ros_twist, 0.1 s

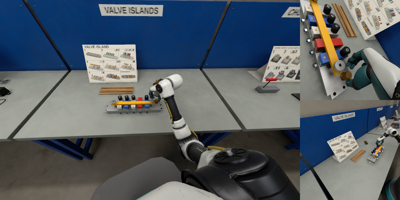R 500 -257 64, 0 -1 -100, 94 34 -1, 30, tips 4 21 124, 23 66 125, 7 66 125, -10 40 66, -21 39 60. Base. Head -23 46. Camera 88 -38 571, 61 -27 -74, -39 -92 1

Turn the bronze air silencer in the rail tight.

twist: {linear: {x: -0.075, y: -0.020, z: 0.009}, angular: {x: 0.00, y: 0.00, z: 0.00}}
gripper: {position: 0.021}
thumb: {thumb_x: 0.024, thumb_y: 0.019, thumb_z: 0.001}
index: {index_x: 0.000, index_y: 0.000, index_z: 0.000}
middle: {middle_x: 0.000, middle_y: 0.000, middle_z: 0.000}
ring: {ring_x: 0.000, ring_y: 0.000, ring_z: 0.000}
little: {little_x: 0.000, little_y: 0.000, little_z: 0.000}
cmd_vel: {linear: {x: 0.001, y: 0.001}, angular: {z: 0.01}}
head: {pan: 0.00, tilt: 0.00}
